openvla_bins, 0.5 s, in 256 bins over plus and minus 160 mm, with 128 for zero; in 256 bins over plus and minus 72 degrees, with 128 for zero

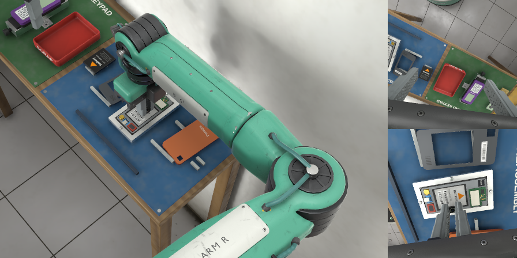R -99 -45 1026, -6 50 86, 72 -58 39, 10. L -327 -216 891, -6 49 87, -87 -44 19, 110. Camera 919, 6 -49 -87

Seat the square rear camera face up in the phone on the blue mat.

140 95 157 128 128 129 17 128 128 128 128 128 128 255
